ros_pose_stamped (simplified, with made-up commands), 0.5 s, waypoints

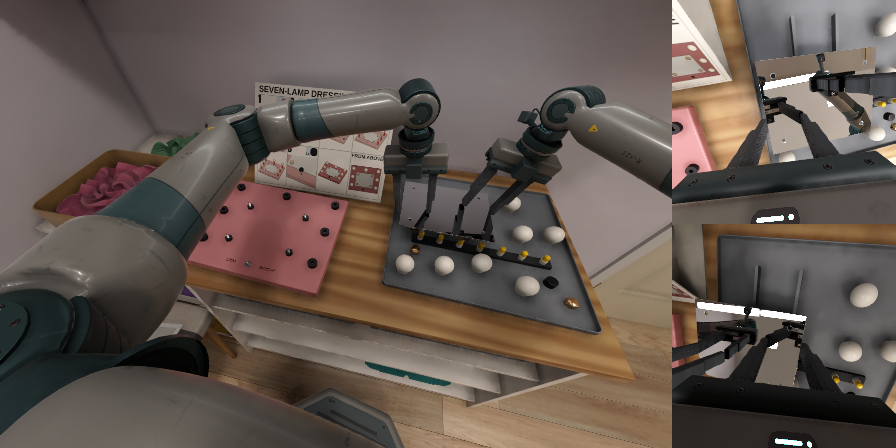R 700 -134 101, -1 20 -98, 12 -97 -20, 61. L 631 21 99, 3 -19 -98, 13 -97 19, 61. Base. Head 22 49. Camera 129 27 569, 60 25 -76, 38 -93 0
right_pose: {position: {x: 0.7000, y: -0.1343, z: 0.1013}, orientation: {x: -0.993, y: -0.063, z: 0.000, w: 0.099}}
right_gripper: {position: 0.0610}
left_pose: {position: {x: 0.6312, y: 0.0214, z: 0.0994}, orientation: {x: 0.993, y: 0.066, z: 0.010, w: 0.096}}
left_gripper: {position: 0.0613}
base: {forward: 0.0000, left: 0.0000, turn_left: 0.000}
head: {pan: 0.389, tilt: 0.856}

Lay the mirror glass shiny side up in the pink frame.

right_pose: {position: {x: 0.6238, y: -0.0169, z: 0.1020}, orientation: {x: -0.992, y: -0.065, z: 0.008, w: 0.106}}
right_gripper: {position: 0.0596}
left_pose: {position: {x: 0.5577, y: 0.1327, z: 0.1010}, orientation: {x: 0.993, y: 0.061, z: 0.006, w: 0.102}}
left_gripper: {position: 0.0598}
base: {forward: 0.0002, left: 0.0002, turn_left: 0.000}
